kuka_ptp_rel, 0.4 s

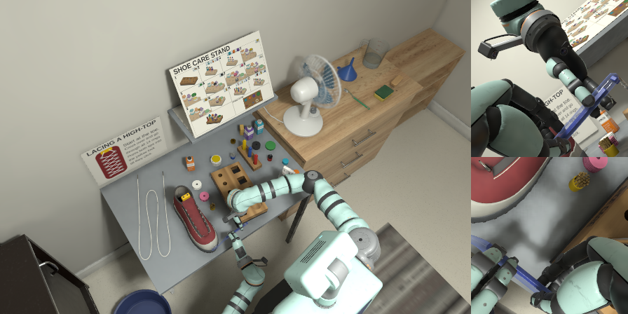R joints 80 35 -74 89 112 -106 114, 458 -47 87, -61 7 -79, 77 -19 -61, 4, tips 13 32 104, 18 48 105, 3 49 105. L joints 25 21 -64 106 -51 -77 119, 457 2 81, 85 -18 -49, -51 -3 -86, 5, tips 14 -28 104, 18 -46 105, 3 -45 105. Torso joints 233. Base. Camera 42 364 1505, 42 -36 -83, -62 -78 3

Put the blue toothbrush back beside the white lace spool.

R: PTP_REL {A1 0.29, A2 0.66, A3 -0.14, A4 1.65, A5 0.52, A6 -0.23, A7 1.19}
R: GRIP(0.0)
L: PTP_REL {A1 -0.48, A2 0.25, A3 -0.11, A4 1.58, A5 0.32, A6 -0.47, A7 -1.03}
L: GRIP(0.0)
